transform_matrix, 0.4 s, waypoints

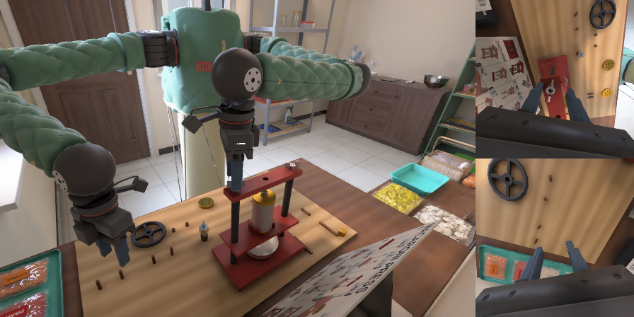R 808 -413 147, 0 1 -100, 73 68 0, 43. L 815 -153 288, 0 0 -100, -98 18 0, 44. Base. Camera 1212 -307 571, -81 33 -49, 36 93 3
right matrix: -0.683 0.730 0.002 0.808 0.730 0.683 0.005 -0.413 0.002 0.005 -1.000 0.147; gripper: 0.043
left matrix: -0.181 -0.983 0.001 0.815 -0.983 0.181 -0.001 -0.153 0.001 -0.001 -1.000 0.288; gripper: 0.044
base: 0.000 0.000 0.000

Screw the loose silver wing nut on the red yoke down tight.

right matrix: -0.683 0.730 0.002 0.808 0.730 0.683 0.005 -0.413 0.002 0.004 -1.000 0.147
left matrix: -0.081 -0.997 0.000 0.802 -0.997 0.081 0.001 -0.171 -0.001 0.000 -1.000 0.289
